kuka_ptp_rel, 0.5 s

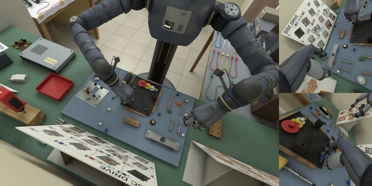R joints 59 49 -67 101 94 -58 -43, 506 -127 44, 8 7 -99, 12 99 8, 5, tips 15 36 124, 24 58 125, 6 54 126, -10 42 57, -22 42 51. L joints 68 46 -55 97 82 -74 -8, 575 169 165, 0 0 -100, -61 79 0, 35, tips 15 -22 125, 24 -72 126, 7 -72 125, -9 -40 66, -21 -39 60. Torso joints 653. Camera 869 -32 708, -54 -6 -84, -26 96 10

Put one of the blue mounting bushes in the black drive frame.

R: PTP_REL {A1 -0.94, A2 -0.21, A3 -0.24, A4 -0.63, A5 -0.34, A6 0.76, A7 -0.88}
R: GRIP(0.0)
L: GRIP(35.2)
